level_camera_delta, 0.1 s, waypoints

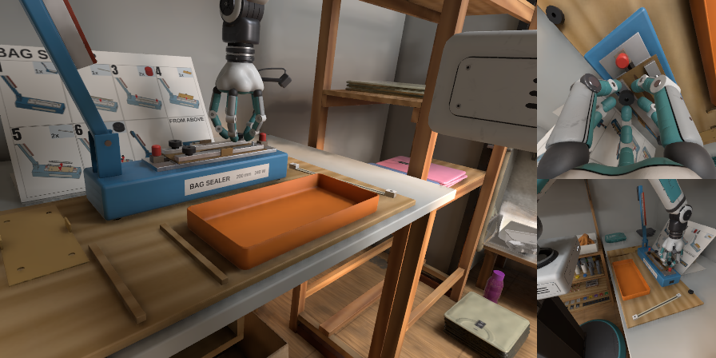R -59 152 724, 0 100 0, -72 0 -69, 35, tips 0 -26 146, 24 -8 146, 15 21 147, -15 20 146, -24 -8 146. Base. Camera 264, 2 33 94, 100 -6 0

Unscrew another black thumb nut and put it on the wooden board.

R501500499500553500501t500499500i500500500m500500499r499501500l499500499 B500500500
